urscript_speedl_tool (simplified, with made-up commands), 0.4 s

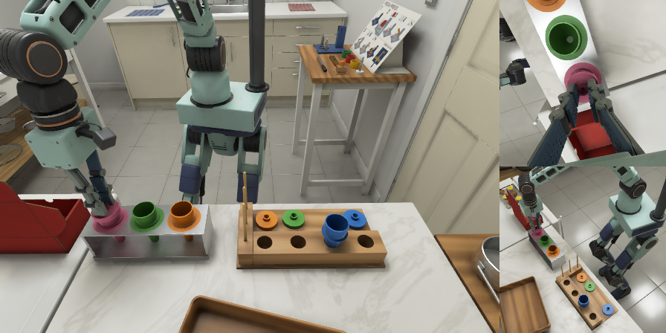R -303 393 379, -1 100 -1, -9 -1 -100, 16. Camera 533, -1 63 77, 100 2 0

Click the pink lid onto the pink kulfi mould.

speedl(in_tool([0.001, -0.001, -0.026, 0.00, 0.00, 0.00]), a=5)
rq_move(234)
